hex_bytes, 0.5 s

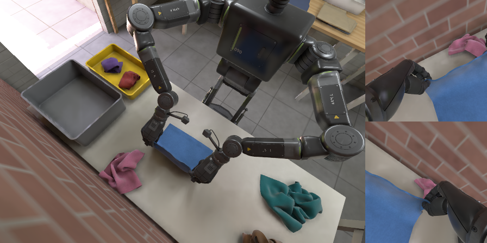R -72 775 253, -4 99 -14, -59 -14 -80, 0, tips 16 46 122, 16 59 126, 3 52 125, -12 49 122, -27 51 109. L 101 775 125, -28 96 5, 59 13 80, 0, tips 17 -47 122, 24 -55 126, 4 -53 125, -13 -48 122, -27 -50 109. Base. Camera 892, 6 90 42, 100 -7 0

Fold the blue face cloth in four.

8096287CF6727F97ECFFF80080080080080080080080080080080080080080080080B9DE7DB99B7A5853FFF800800800800800800800800800800800800800800800800800800
